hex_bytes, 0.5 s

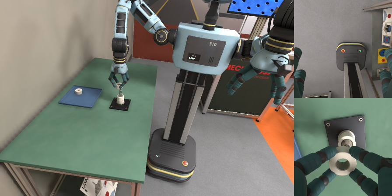R -111 485 799, -1 100 0, 97 1 -24, 16, tips 20 -16 129, 19 16 130, -19 16 130, -19 -18 131. L 351 247 423, 0 100 0, -97 0 24, 112, tips 19 66 131, 19 -66 131, -19 -66 131, -19 66 131. Base. Camera 627, 6 58 82, 100 -10 0

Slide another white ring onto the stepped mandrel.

80280E808800800800FE27FB7F7811800800800800800800800800800800800800800800800000800800800800800800800800800800800800800800800
